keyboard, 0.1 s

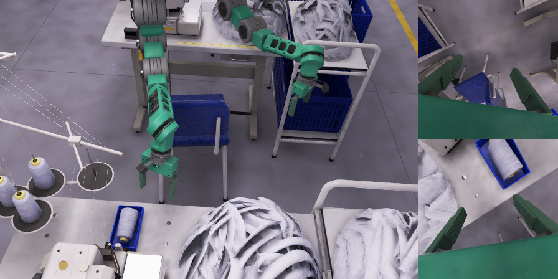R -145 1059 719, -11 95 -28, -91 1 41, 101. L 402 1046 1137, 0 100 0, -65 0 -76, 104. Camera 1197, 2 74 67, 100 -3 0

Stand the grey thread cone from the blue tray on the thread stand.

R> a8 r1 s7 i2 q3 x37
